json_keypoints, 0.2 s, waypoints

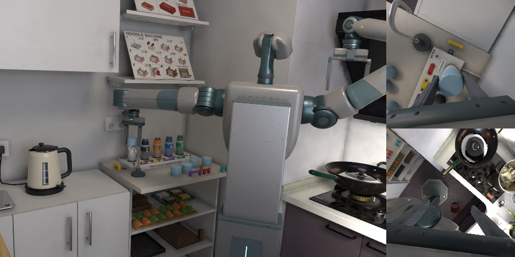R 176 -328 569, 0 0 -100, -13 -99 0, 128. L 478 743 134, 0 0 -100, 8 100 0, 70. Base. Camera -1409 -33 651, 96 21 -19, 23 -97 6
{"right": {"points": [176.3, -327.9, 688.9, 185.4, -254.9, 568.7, 166.2, -401.6, 569.2]}, "left": {"points": [477.5, 742.4, 253.7, 481.4, 787.4, 133.8, 473.9, 697.8, 133.6]}, "base": [0.0, 0.0, 0.000]}

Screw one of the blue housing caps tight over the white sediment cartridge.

{"right": {"points": [176.5, -328.1, 688.8, 185.6, -255.0, 568.6, 166.4, -401.8, 569.0]}, "left": {"points": [477.8, 742.7, 253.3, 480.0, 787.6, 133.4, 475.6, 697.8, 133.3]}}
